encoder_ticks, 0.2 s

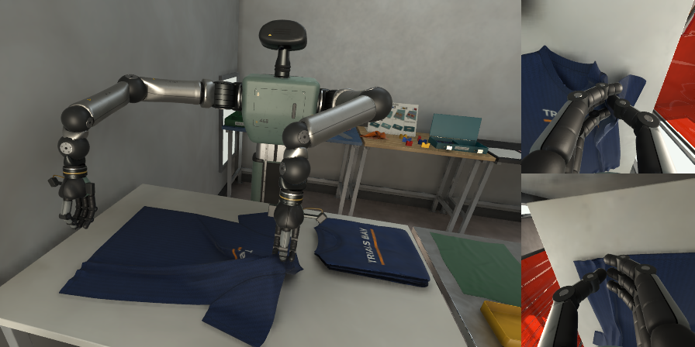R joints 103 63 -117 68 -66 9 -77, 595 -570 128, 20 -1 -98, -97 10 -20, 0, tips 0 -11 144, 23 4 146, 0 6 148, -23 4 146. L joints 102 11 -113 74 -67 7 -32, 659 54 150, 21 -2 -98, 97 -11 21, 1, tips 0 7 145, 23 10 140, 0 -11 147, -23 -1 145. Torso joints 742. Base. Camera 1259 17 645, -91 -6 -41, -9 99 6
3225,2768,716,2825,1295,2152,1167,0,0,-11,144,23,4,146,0,6,148,-23,4,146,3213,2176,767,2890,1287,2126,1683,1,0,7,145,23,10,140,0,-11,147,-23,-1,145,742,0,0,2048

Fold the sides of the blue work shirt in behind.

3219,2769,730,2820,1285,2148,1160,0,0,-9,144,23,4,146,0,5,147,-23,4,146,3232,2178,780,2893,1266,2139,1681,0,0,-16,130,23,10,140,0,6,140,-23,9,140,722,0,0,2048
